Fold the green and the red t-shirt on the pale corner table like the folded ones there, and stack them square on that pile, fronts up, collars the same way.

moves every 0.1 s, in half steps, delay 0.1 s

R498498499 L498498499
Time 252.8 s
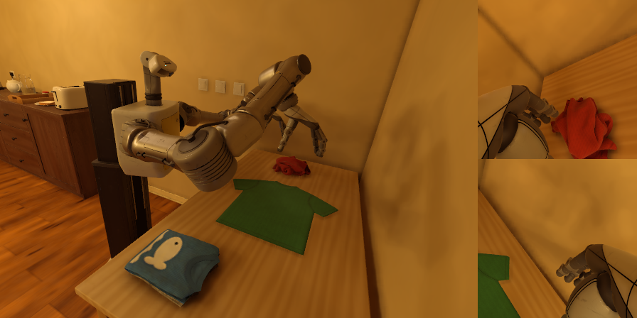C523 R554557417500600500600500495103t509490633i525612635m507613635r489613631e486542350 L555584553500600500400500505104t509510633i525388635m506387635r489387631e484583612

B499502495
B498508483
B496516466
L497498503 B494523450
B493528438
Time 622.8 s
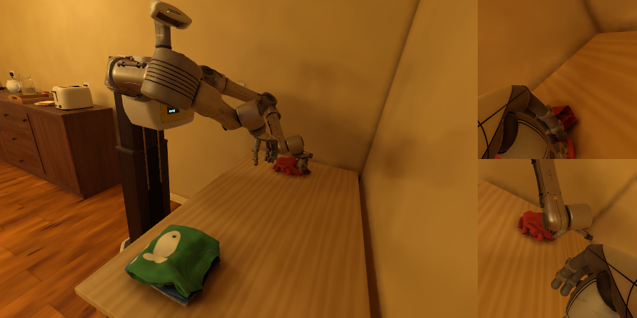C523 R531586458500600500577500564053t513516634i525585636m506585635r489586631e465509371 L599629529506599508441510420000t519451630i524437634m507436634r489439632e542546577

Lt501481491
Lt501481491i498515494
Lt501481491
Lt501481491
Lt501481491
Lt501481491m499508497
Lt501481491
L498496499t501481491r500501499
L496484499t501481491
L496468501498502501500t501481491
L496458501499504502500t501481491r500501500
L494456500499504502500t501481491e505472509
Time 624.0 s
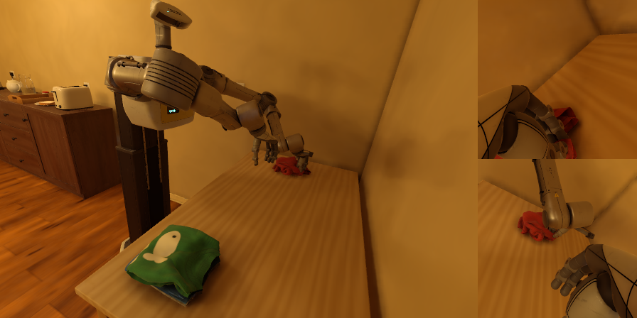C523 R531587458500600500577500564053t513516634i525585636m506585635r489586631e465509371 L598625529506600507440509420000t519451631i525437635m506435635r489440631e542543579

L494456500498504501500t501481491e505472509
L496454499498504501500t501481491e505472509
L498452499499504502500t501481491i498516494
L497450497499504502500t501481491
L495446497500504500500t501481491
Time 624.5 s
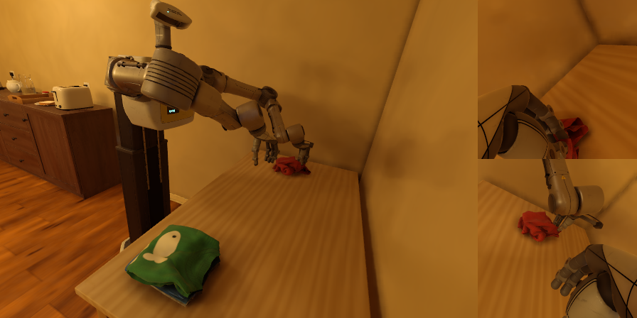C523 R531587458500600500577500564053t513516634i525585636m506585635r489586631e465509371 L598614529505600505437507422000t519451631i525437635m506435635r489440631e543536583

L495446497500504500500t502480491m500509497r500501500
L495444497498508499500t502480490
L497440497497510497500t502480490i497516494
L497436497496512495500t502479490m500510496r500501500e498462517
L496436495496514495500t502479490
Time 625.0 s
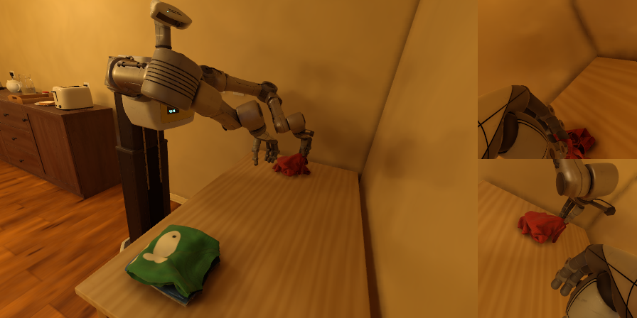C523 R531586458500600500577500564053t513516634i525585636m506585635r489586631e465509371 L597600529507600503433507427000t519451631i526437635m506435636r489441631e542528588

L494432493496514495500t502479489i496517493
L494430493497512497500t502479489r500501500
L495426491496512495500t502479489
L497426490496512495500t502478490
L495424491496514495500t502478490e494462514
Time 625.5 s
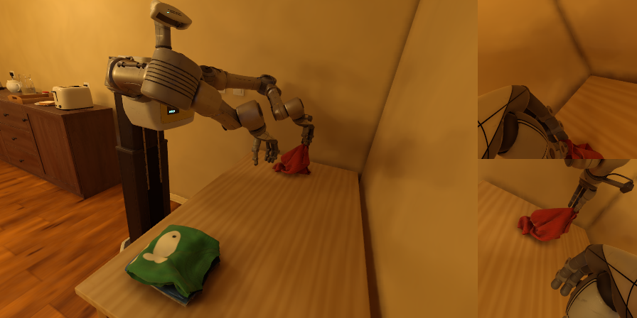C523 R531586458500600500577500564053t513516634i525585636m506585635r489586631e465509371 L597583527512599499425508435000t519451631i524437635m506436636r489442631e540519594

Re503500503 L495424489496514495500t502478490e494460510
L495422489496514495500t502478489i498519493m500508496r500501500
L495426489496512495500t502478489m500508497
L497422488496512495500t502478489
L496424487496512495500t502478489r500501500
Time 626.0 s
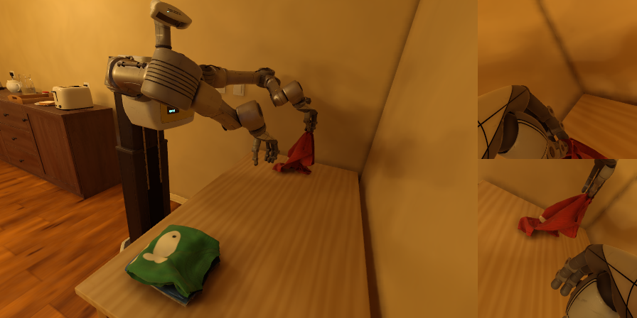C523 R531586458500600500577500564053t513516634i525585636m506585635r489586631e465509371 L597564524516599494418510444000t519450632i526437636m506439635r489443631e538509598

L497424488496512495500t502477488i496519492
L497426488498514494500t502477488m500508496e494468502
L494428487500518492500t502477488e491468507
L494428485503520487500t502477488
L494428485502522483500t502477488
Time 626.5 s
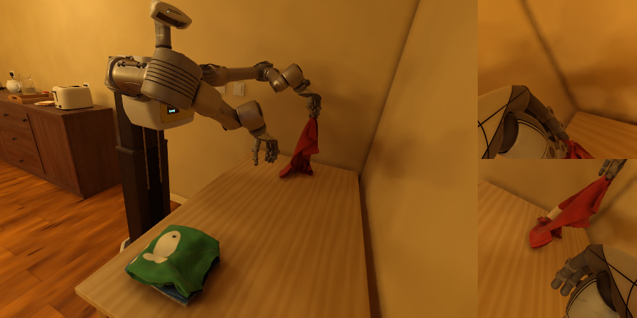C523 R531587458499600500577500564053t513516634i525585636m506585635r489586631e465509371 L596545521521597490412514455000t519450632i525438636m507440635r489444631e536501600

L496430485503522482500t502477488
L496430485502522483500t502477488
L498430484503522482500t502477488
L497430482504524484500t502477488
L497430480504524484500t502477488e491478505
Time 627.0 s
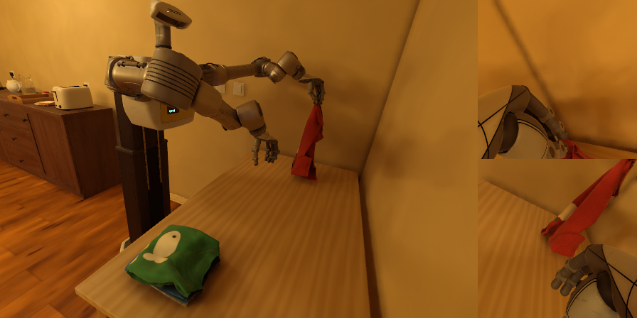C523 R531586458500600500577500564053t513516634i525585636m506585635r489586631e465509371 L597528517533594488408529473000t519450632i525437636m507440635r489444631e533497603

L497430480502522483500t502477488
L497430480502522483500t502477488
L499430480502522483500t502477489
L499432480502522483500t502477489
L498430478502522483500t502477488
